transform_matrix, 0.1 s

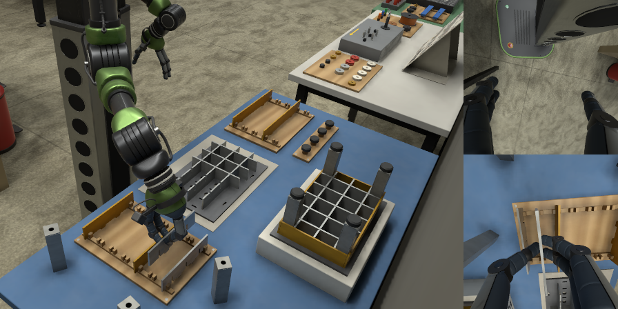R 421 -528 106, 0 0 -100, -98 19 0, 0, tips 0 -7 144, 12 7 146, -12 7 146. L -49 223 78, -10 0 -99, -99 5 10, 126, tips 0 75 145, 12 -74 147, -12 -74 147. Base. Camera 727 -1098 822, -24 77 -60, 93 36 9
right matrix: -0.186 -0.983 -0.001 0.421 -0.983 0.186 -0.001 -0.528 0.001 0.001 -1.000 0.106; gripper: 0.000; thumb: 0.000 -0.007 0.144; index: 0.012 0.007 0.146; middle: -0.012 0.007 0.146
left matrix: -0.054 -0.993 -0.103 -0.049 -0.999 0.054 0.003 0.223 0.003 0.103 -0.995 0.078; gripper: 0.126; thumb: 0.000 0.075 0.145; index: 0.012 -0.074 0.147; middle: -0.012 -0.074 0.147
base: 0.000 0.000 0.000

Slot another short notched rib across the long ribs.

right matrix: -0.027 -1.000 -0.014 0.420 -1.000 0.027 -0.005 -0.497 0.005 0.013 -1.000 0.122; thumb: 0.000 0.017 0.129; index: 0.012 -0.013 0.135; middle: -0.012 -0.013 0.135
left matrix: -0.054 -0.993 -0.103 -0.049 -0.999 0.055 0.001 0.223 0.004 0.102 -0.995 0.078
